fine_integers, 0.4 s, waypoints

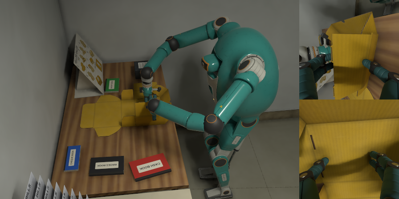R 494 -69 18, 0 1 -100, 1 100 1, 100, tips 0 -60 145, 12 58 146, -12 58 146. L 473 93 131, -2 -75 -66, 0 66 -75, 61, tips 0 39 138, 12 -39 140, -12 -39 140. Base. Camera 567 1420 1238, -5 -78 -62, -100 8 -3
49383,-6876,1827,93,31383,111,10047,0,-5961,14544,1152,5787,14644,-1151,5805,14636,47272,9293,13061,-110,-28490,12882,6149,0,3940,13771,1151,-3931,13984,-1151,-3907,13994,0,0,0

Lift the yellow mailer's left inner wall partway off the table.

49285,-7129,141,59,31391,272,8517,0,-5277,14670,1151,5377,14855,-1151,5756,14676,47518,8326,12956,46,-28965,11781,6059,0,3910,13780,1151,-3854,13877,-1151,-3888,13965,-4,43,-3
